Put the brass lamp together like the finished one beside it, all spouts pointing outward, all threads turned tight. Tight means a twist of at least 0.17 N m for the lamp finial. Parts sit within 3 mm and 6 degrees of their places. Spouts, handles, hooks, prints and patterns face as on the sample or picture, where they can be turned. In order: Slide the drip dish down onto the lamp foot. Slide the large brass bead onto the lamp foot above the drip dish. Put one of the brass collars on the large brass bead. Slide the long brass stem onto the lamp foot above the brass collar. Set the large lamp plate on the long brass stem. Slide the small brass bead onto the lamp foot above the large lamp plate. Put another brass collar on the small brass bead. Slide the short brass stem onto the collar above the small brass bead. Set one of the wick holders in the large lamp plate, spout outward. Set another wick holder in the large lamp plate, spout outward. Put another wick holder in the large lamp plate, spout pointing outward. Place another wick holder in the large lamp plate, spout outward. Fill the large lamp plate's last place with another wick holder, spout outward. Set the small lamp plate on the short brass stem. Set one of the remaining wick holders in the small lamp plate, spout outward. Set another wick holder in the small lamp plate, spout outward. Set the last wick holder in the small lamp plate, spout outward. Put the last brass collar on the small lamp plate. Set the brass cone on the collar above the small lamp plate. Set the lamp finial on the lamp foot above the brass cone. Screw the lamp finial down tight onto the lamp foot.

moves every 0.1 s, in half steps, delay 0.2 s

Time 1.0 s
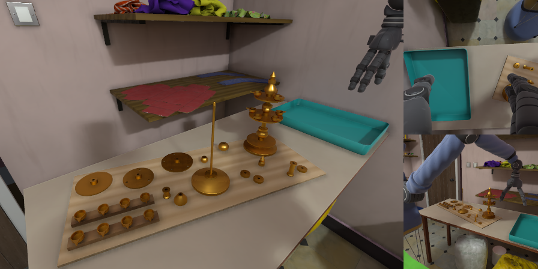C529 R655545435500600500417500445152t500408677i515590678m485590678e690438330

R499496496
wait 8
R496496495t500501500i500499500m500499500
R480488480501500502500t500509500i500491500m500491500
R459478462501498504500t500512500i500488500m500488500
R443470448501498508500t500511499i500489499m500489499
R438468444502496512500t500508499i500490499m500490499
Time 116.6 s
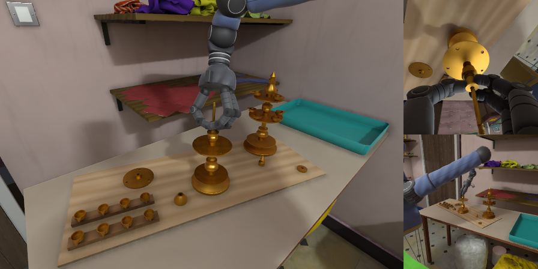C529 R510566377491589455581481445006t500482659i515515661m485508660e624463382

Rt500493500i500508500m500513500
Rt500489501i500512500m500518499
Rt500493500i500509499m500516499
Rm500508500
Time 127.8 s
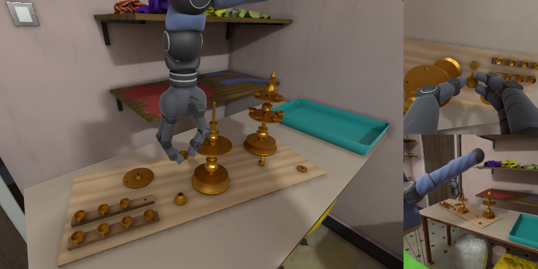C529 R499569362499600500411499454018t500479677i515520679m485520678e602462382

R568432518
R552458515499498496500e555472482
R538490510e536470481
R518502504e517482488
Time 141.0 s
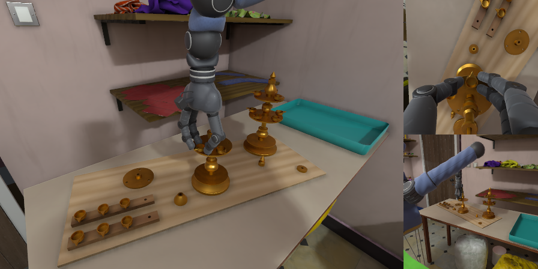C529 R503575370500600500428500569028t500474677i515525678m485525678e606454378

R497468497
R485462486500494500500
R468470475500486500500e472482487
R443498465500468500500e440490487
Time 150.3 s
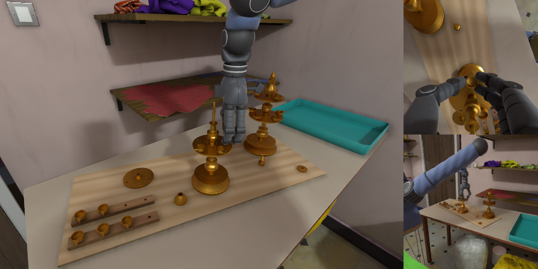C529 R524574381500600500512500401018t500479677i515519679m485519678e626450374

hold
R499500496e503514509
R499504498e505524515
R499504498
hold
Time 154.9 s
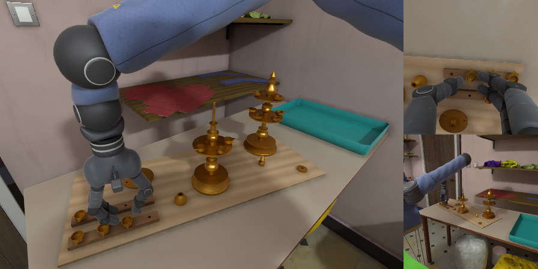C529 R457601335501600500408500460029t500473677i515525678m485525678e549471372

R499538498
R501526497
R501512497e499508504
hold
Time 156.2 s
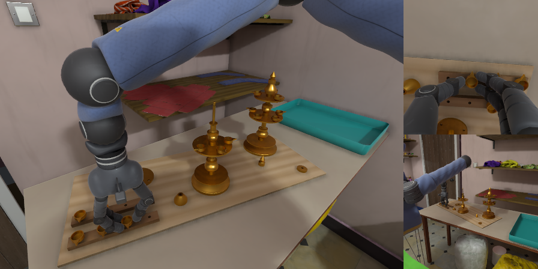C529 R457609335501600500408500460020t500478677i515519679m485520678e547476373

Rt500507497i500495498m500497498
R501498497t500507498m500496499
R499488498
R499476498
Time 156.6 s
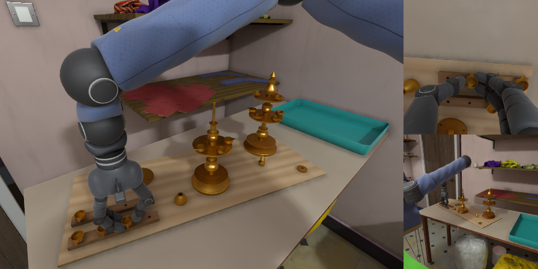C529 R457609335501600500408501460018t500478676i515519678m485519678e547476373

R499470498
R501470496
R499480496
R499492498
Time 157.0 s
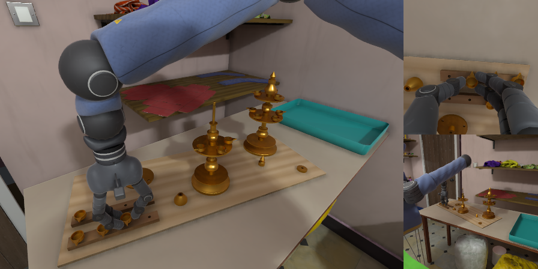C529 R457604335500600500408500460018t500478677i515519678m485519678e548473373

hold
hold
hold
hold
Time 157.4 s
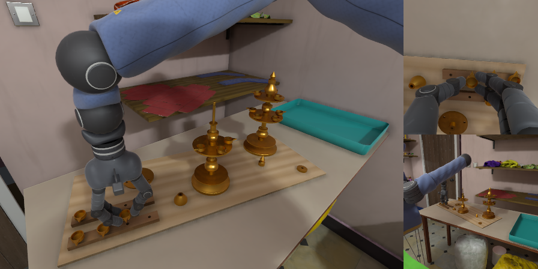C529 R457603335501600500408500460018t500478677i515519678m485519678e548473373

R505474509500496500500e515484499
R514452522500486500500e532466501
R529444547500466500500e553458507
R543450567500446500500e567456508
R551454577500432500500e572456506
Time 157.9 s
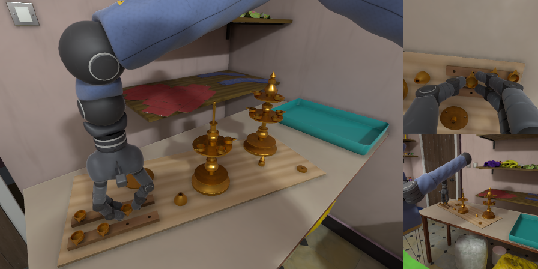C529 R461595341500600500414500448018t500478677i515519678m485519678e555466373

R553456577502424499500e569456503
R550456569502420499500e563456499
R546454564502420499500e559456494
R545452560501420497500e555456489
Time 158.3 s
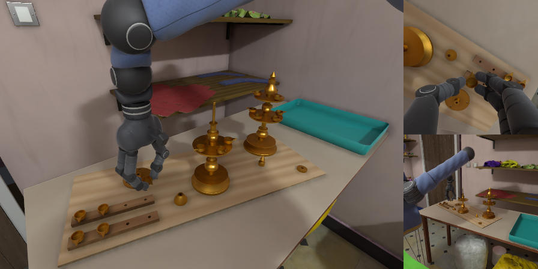C529 R471587355500600500448500414018t500478677i515519678m485519678e571456373

R542450559501420497500e550458486
R537450561502420499500e543458483
R534452564502418499500e538460480
R530452566502418499500e531462479
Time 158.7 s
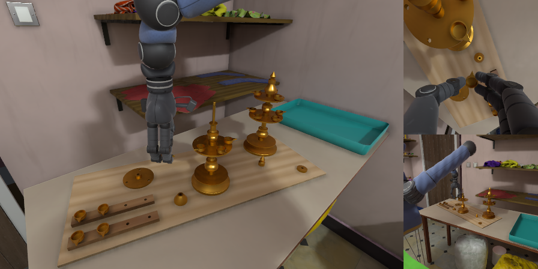C529 R481577369500600500507500400018t500478677i515519678m485519678e583446370

R530450568502420499500e526462478
R535448568502420499500e527462475
R544448563502420499500e531462474
R564448547501422497500e547460471
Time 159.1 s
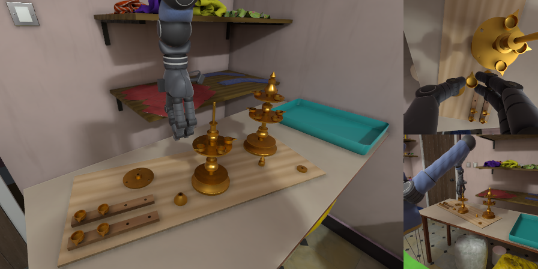C529 R488567384500600500563500422018t500478677i515519678m485519678e591437364

R580448529502426499500e563462473
R589460505500440500500e587492499
R586478486500456500500e597528529
R566506483501476497500e577550543
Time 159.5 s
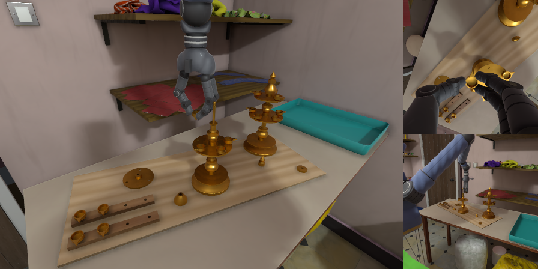C529 R503556394499600500595501469018t500478677i515519678m485519678e607430360

R541524483501492497500e546552541
R515520488e518534527
R502504493
hold
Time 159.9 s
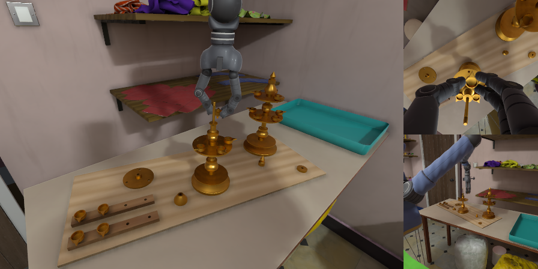C529 R516559391499600501599501484018t500478677i515519678m485519678e619438367

hold
R489520500e491538529
R477542502e481556543
R482550502e481548536
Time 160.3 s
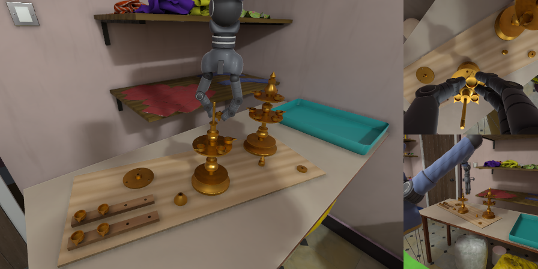C529 R516559390500600501599500484018t500478677i515519678m485519678e618441369

R490542497e492544531
R496530495e502544529
R501522496e504538524
R501514496
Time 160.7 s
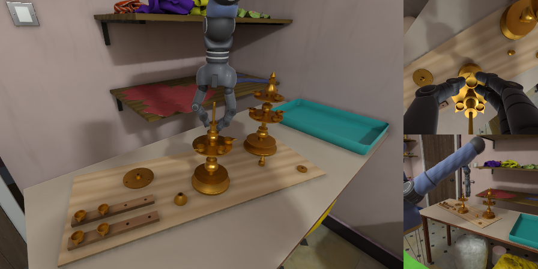C529 R513570391500600500599500484018t500478677i515519678m485519678e616450376

R499508496
R499504496
R499504498
R499502498
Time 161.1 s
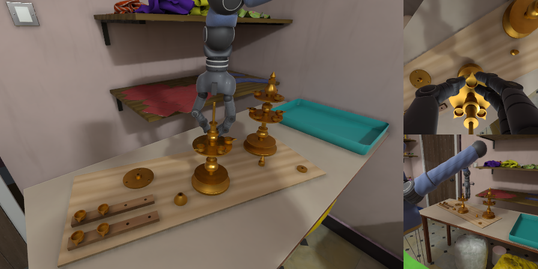C529 R513573391500600500599500484018t500478677i515519678m485519678e616453377

hold
hold
hold
R501500496
R501504497
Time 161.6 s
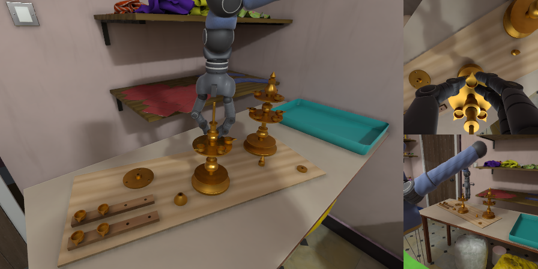C529 R513574391500600500599500484018t500478677i515519678m485519678e616453378

R499502498
hold
hold
hold
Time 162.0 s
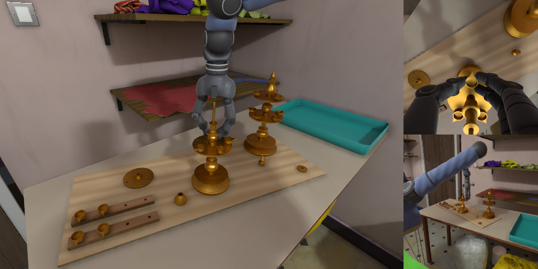C529 R513575391500600500599500484018t500478677i515519678m485519678e616454378

hold
Rt500503499i500498499m500498499
Rt500499500i500499500m500499500
Rt500498500i500501500m500502500
Rt500497500i500503500m500503500
Rt500497500i500504500m500504500
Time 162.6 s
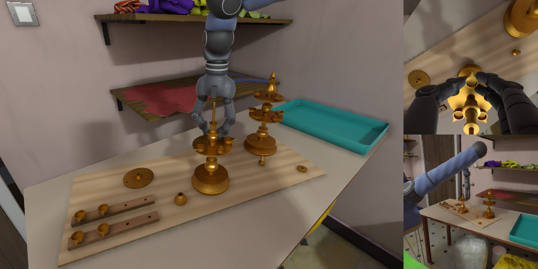C529 R513575391500600500599500484020t500477677i515519678m485520678e616454378

Rt500497500i500504500m500504500
Rt500499500i500503500
Ri500502500
hold
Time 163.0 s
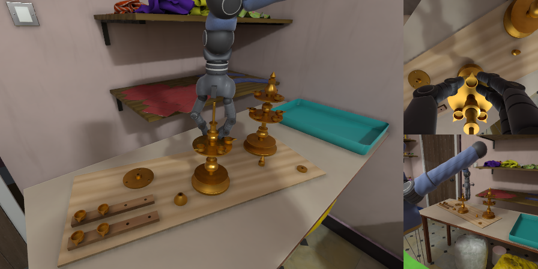C529 R513575391500600500599500484028t500474677i515525678m485524678e616454378

hold
R499484498
R497468499500502500500
R487458507500506500500
R474460516500512500500
R443482518500532500500
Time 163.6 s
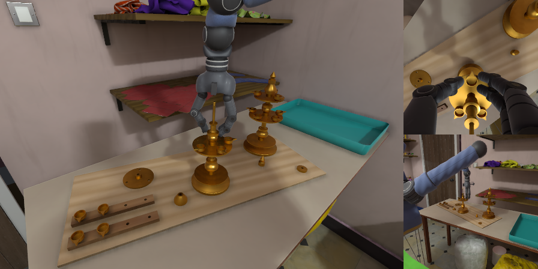C529 R512570391500600500598500482028t500474677i515525678m485525678e616452377

R417508512500554500500
R408524486500570500500e411528513
R415526458500576500500e420528509
R426522441503578501500
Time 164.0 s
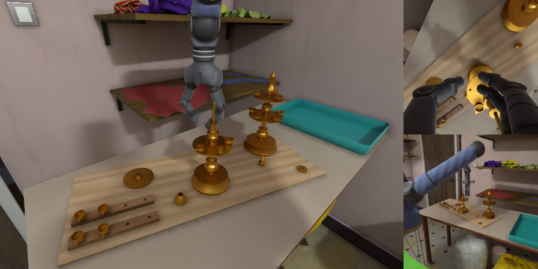C529 R499569395500600500589500454028t500474677i515525678m485525678e600455378

R433520437503580501500
R438522439501580502500
R437526442501580502500e439538507
R438528444498580501500e436536504
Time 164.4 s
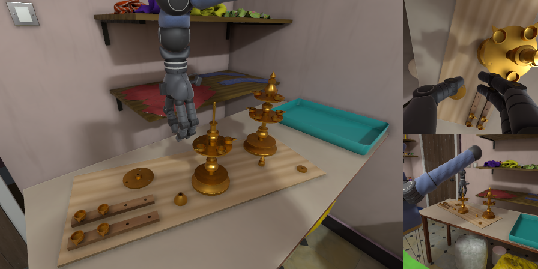C529 R482574383501600500547500412028t500474677i515525678m485525678e586462380

R438530446498578501500e436540504
R439532447501578502500e436546504
R438536450501580502500e434550500
R435536449501578502500e431550497
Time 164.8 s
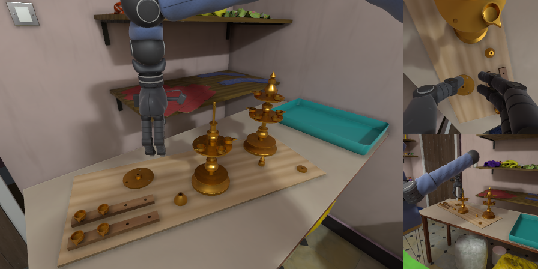C529 R468581372501600500488500401028t500474677i515525678m485525678e571469380

R434536445500576500500e425522480
R432534439500576500500e419486459
R430528434501572502500e421502462
R434524428501560502500e429528474
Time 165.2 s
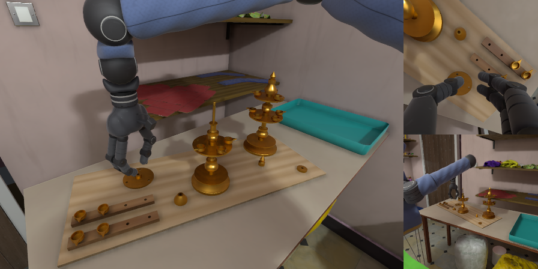C529 R452591360501600500430501429028t500474677i515525678m485525678e554473375

R442526432499546503500e438538482
R460532448499526503500
R477536466
R490524482
